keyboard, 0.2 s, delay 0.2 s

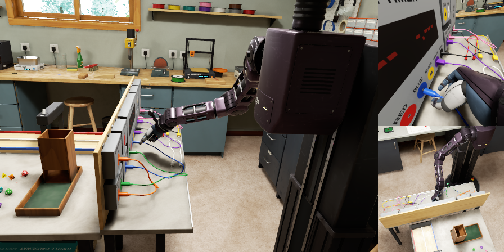R -180 535 1109, -66 71 -24, -8 25 96, 12, tips 13 22 105, 13 57 106, 6 36 61, -9 35 54, -18 34 48. Base. Camera 611, 2 38 93, 100 -6 0

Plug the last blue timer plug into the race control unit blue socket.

> x6 thumb -1 6 0 index 0 -6 0 ring 0 -1 1 little 0 -1 2
